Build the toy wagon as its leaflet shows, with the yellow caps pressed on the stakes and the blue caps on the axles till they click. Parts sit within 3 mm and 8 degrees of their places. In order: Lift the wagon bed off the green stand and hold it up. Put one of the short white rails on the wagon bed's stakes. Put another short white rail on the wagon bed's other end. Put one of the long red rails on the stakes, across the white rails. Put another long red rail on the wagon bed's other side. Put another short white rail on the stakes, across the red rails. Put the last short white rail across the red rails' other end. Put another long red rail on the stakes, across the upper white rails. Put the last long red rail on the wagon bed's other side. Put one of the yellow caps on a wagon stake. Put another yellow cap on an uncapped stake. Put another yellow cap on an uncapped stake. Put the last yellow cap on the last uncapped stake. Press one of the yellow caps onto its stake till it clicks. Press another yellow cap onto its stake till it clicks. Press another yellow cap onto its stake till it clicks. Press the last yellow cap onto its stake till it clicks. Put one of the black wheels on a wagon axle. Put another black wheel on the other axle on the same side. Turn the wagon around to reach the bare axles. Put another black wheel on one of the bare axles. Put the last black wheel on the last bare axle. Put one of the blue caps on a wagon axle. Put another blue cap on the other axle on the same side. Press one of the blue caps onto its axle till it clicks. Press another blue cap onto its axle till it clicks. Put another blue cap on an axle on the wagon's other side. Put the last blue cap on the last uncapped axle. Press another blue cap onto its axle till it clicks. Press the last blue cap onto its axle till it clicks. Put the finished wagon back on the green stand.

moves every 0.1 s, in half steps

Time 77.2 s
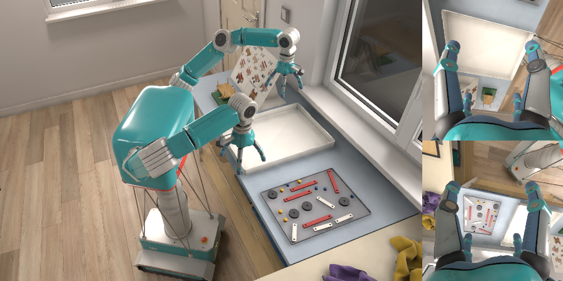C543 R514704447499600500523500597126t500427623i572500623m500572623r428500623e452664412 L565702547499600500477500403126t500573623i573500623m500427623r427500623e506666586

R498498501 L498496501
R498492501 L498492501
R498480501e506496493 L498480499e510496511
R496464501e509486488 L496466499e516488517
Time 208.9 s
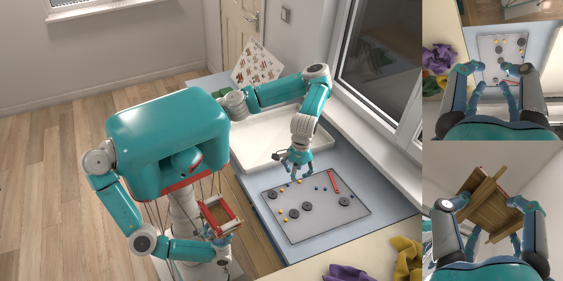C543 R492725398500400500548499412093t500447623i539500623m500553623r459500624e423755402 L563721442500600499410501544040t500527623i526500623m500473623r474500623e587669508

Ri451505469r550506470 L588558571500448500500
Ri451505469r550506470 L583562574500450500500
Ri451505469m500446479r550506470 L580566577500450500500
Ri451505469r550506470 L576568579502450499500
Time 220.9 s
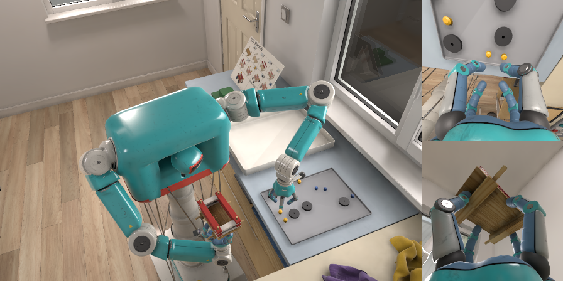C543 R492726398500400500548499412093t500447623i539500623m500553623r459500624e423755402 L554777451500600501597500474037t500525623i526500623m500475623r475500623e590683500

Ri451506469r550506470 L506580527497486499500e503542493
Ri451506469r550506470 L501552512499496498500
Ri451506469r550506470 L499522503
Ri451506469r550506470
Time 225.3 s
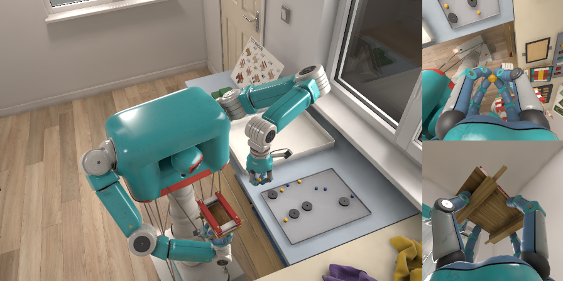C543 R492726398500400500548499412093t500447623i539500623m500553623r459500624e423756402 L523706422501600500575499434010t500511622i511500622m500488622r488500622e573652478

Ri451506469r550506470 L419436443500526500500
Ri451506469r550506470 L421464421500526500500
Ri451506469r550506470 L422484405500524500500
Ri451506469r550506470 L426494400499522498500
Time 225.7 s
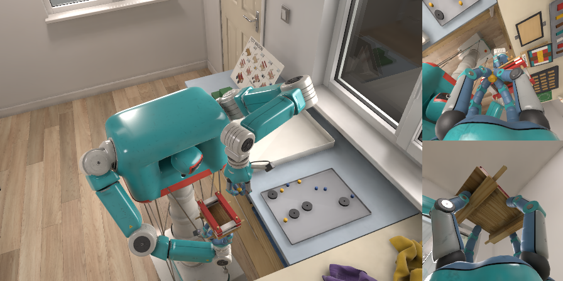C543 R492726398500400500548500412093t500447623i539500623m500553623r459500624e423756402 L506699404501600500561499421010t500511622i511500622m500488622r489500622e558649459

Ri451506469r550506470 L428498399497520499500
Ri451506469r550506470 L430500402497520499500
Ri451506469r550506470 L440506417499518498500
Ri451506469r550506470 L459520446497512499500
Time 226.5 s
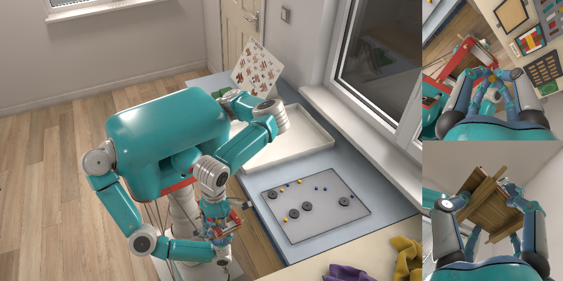C543 R492726398500400500548500412093t500447623i539500623m500553623r459500624e423756402 L491703382501600500548499412010t500511622i511500622m500488622r489500622e534656440

Ri451506469r550506470
Ri451506469r550506470 Lt500488493i483501490r516501491
Ri451506469r550506470 L499498503
Ri451506469r550506470 L499502503
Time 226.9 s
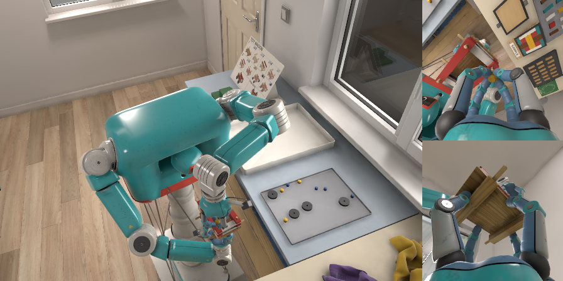C543 R492726398500400500548499412093t500447623i539500623m500553623r459500624e423756402 L491704383501600499548499412010t500511622i511500622m500488622r488500622e535656440

Ri451506469r550506470 L499506503497500499500
Ri451506469r550506470 L499510503
Ri451506469r550506470 L499514503
Ri451506469r550506470 L498518501
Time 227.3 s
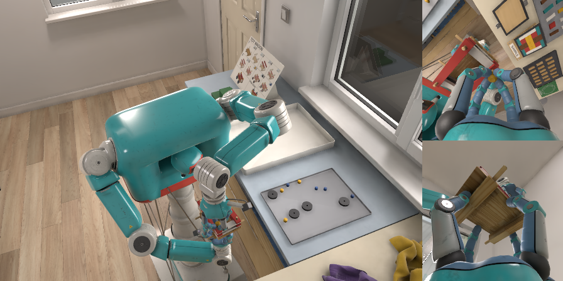C543 R492726398500400500548499412093t500447623i539500623m500553623r459500624e423756402 L491707383502600498548498412010t500511622i511500622m500488622r488500622e536657440

Ri451506469r550506470 L498520501
Ri451506469r550506470 L499514503
Ri451506469r550506470
Ri451506469r550506470
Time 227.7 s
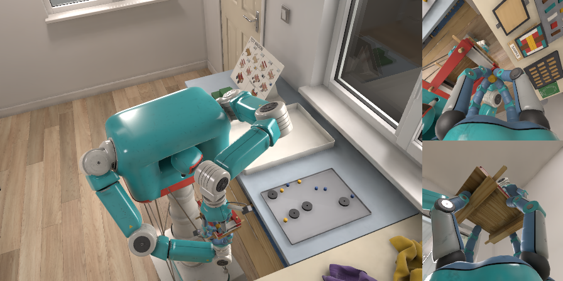C543 R492726398500400500548499412093t500447623i539500623m500553623r459500624e423756402 L491709383502600498548498412010t500511622i511500622m500488622r488500622e536658439

Ri451506469r550506470
Ri451506469r550506470 Lt500490494i485501492m500513493r514501493
Ri451506469r550506470 Lt500496498i494500497m500506498r506500498
Ri451506469r550506470 L498498501t500501500i501500500m500499500r499500500
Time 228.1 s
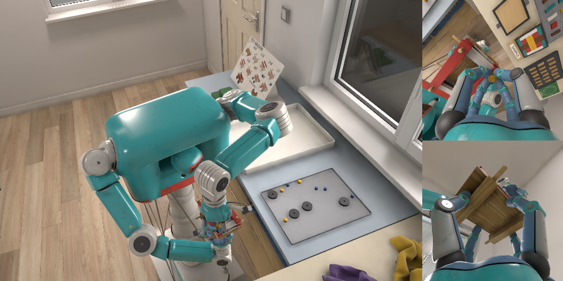C543 R492726398500400500548499412093t500447623i539500623m500553623r459500624e423756402 L491709383502600498548498412011t500512622i512500622m500488622r488500623e536658439

Ri451506469r550506470 Lt500502500i502500500m500498500r498500500
Ri451506469r550506470 L499496503t500503500i503500500m500497500r497500500
Ri451506469r550506470 L501474504t500504500i504500500m500496500r496500500
Ri451506469r550506470 L505450511t500505500i505500500m500495500r495500500
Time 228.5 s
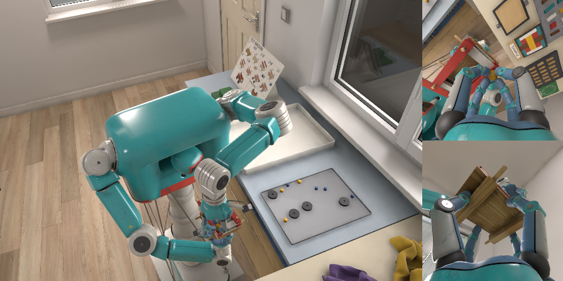C543 R492726398500400500548500412093t500447623i539500623m500553623r459500624e423756402 L491706383502600498548498412018t500516622i515500622m500484622r484500623e536657440

Ri451506469r550506470 L528450539500492500500t500505500i505500500r495500500
Ri451506469r550506470 L558466572500484500500t500503501i504500501m500497501
Ri451506469r550506470 L578482592500478500500t500502501m500498501e595468574
Ri451506469r550506470 L583492599501476502500
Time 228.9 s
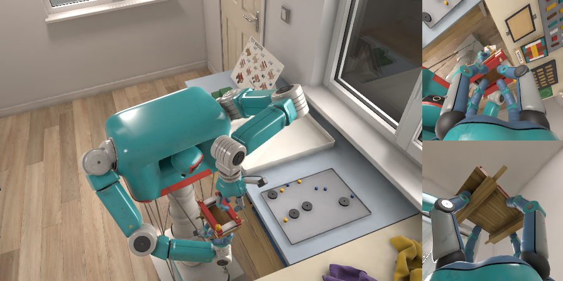C543 R492725398500400500548499412093t500447623i539500623m500553623r459500624e423755402 L504700398502600498558497419026t500520623i520500623m500481623r480500623e549651450

Ri451506469r550506470 L581498600501476502500
Ri451506469r550506470 L584504600501476502500m500499500
Ri451506469r550506470 L583522592503474501500
Ri451506469r550506470 L580546581503472501500
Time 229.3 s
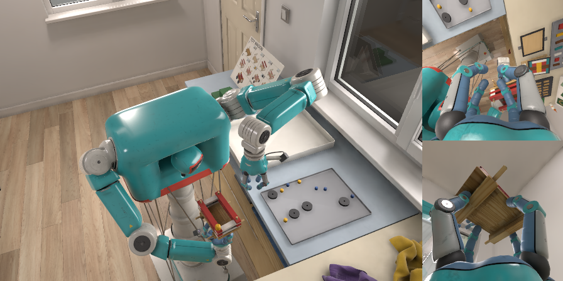C543 R492726398500400500548499412093t500447623i539500623m500553623r459500624e423755402 L522704418501600499573498431027t500520623i520500623m500480623r480500623e568650471

Ri451506469r550506470 L577572562502472499500
Ri451506469r550506470 L572590543500472500500
Ri451506469r550506470 L566602531501472502500e537542545
Ri451506469r550506470 L563608526501474502500
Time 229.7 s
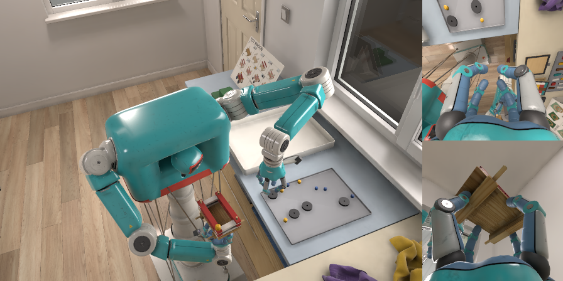C543 R492726398500400500548500412093t500447623i539500623m500553623r459500624e423755402 L538725427500600500586499448027t500520623i520500623m500480623r480500623e579659484

Ri451506469r550506470 L559608523500478500500
Ri451506469r550506470 L555610526500478500500
Ri451506469r550506470 L550610529500480500500
Ri451506469r550506470 L544612533500480500500
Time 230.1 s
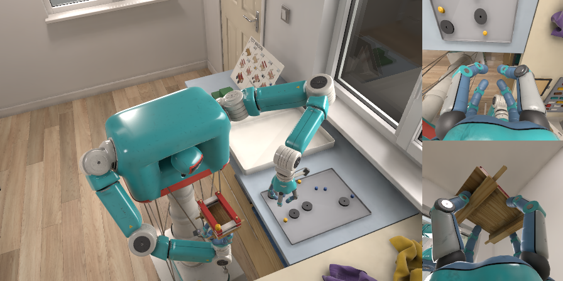C543 R492726398500400500548499412093t500447623i539500623m500553623r459500624e423756402 L549749433500600500593500463027t500520623i520500623m500480623r480500623e585670490

Ri451506469r550506470 L538614539500482500500e516548516
Ri451506469r550506470 L535614542500482500500e514544517
Ri451506469r550506470 L528612539499484498500
Ri451506469r550506470 L522612536499486498500
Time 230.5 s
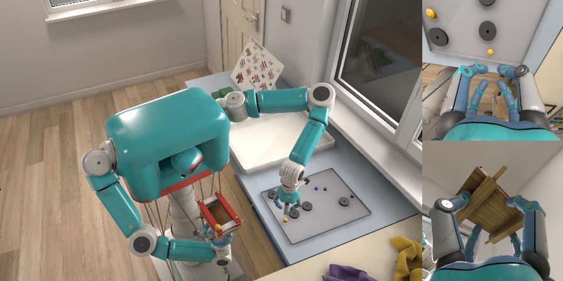C543 R492726398500400500548499412093t500447623i539500623m500553623r459500624e423756402 L556775441500600500597500475027t500520623i520500623m500480623r480500623e589681493

Ri451506469r550506470 L514590524500492500500
Ri451506469r550506470 L506566513
Ri451506469r550506470 L501536504
Ri451506469r550506470
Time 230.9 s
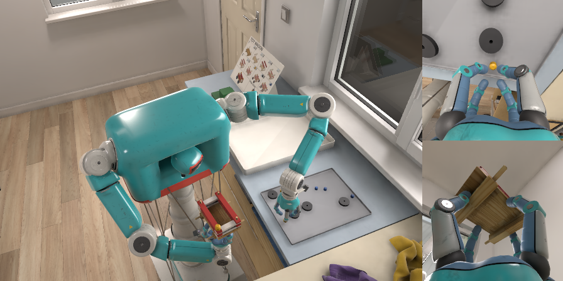C543 R492726398500400500548500412093t500447623i539500623m500553623r459500624e423756402 L558787443500600500597500477027t500520623i520500623m500480623r480500623e589690492

Ri451506469r550506470 L498498501
Ri451506469r550506470
Ri451506469r550506470
Ri451506469r550506470
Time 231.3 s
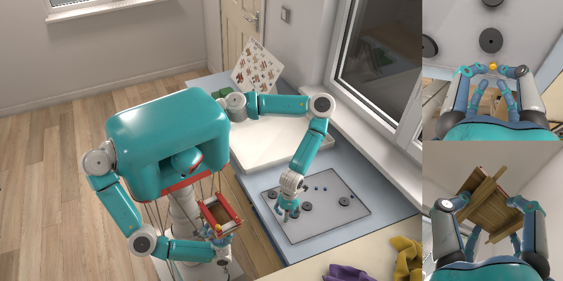C543 R492726398500400500548499412093t500447623i539500623m500553623r459500624e423756402 L558787443500600500597500477027t500520623i520500623m500480623r480500623e589690492

Ri451506469r550506470 L500504500
Ri451506469r550506470 L500520500
Ri451506469r550506470 L498532501
Ri451506469r550506470 L500530500e497516485
